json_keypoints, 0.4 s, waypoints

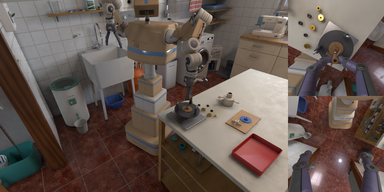R 337 -83 384, 0 0 -100, 0 100 0, 126, tips 0 -74 146, 0 74 147. L 366 541 159, 0 0 -100, 97 23 0, 9, tips 0 12 144, 0 -14 146. Base. Camera 1150 822 702, -66 -52 -55, -60 80 -5
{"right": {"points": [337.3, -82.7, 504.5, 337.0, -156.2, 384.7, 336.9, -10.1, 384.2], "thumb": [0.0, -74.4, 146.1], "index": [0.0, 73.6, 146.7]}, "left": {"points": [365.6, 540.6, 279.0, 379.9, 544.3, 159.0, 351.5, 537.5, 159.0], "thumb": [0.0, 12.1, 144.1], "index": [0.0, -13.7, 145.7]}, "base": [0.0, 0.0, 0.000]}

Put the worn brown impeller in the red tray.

{"right": {"points": [336.9, -83.1, 504.6, 336.7, -156.4, 384.7, 336.6, -10.3, 384.4]}, "left": {"points": [365.7, 540.2, 300.8, 375.3, 542.7, 180.8, 355.9, 538.1, 180.8], "thumb": [0.0, -28.0, 113.4], "index": [0.0, 40.6, 92.3]}, "base": [-0.1, 0.0, 0.000]}
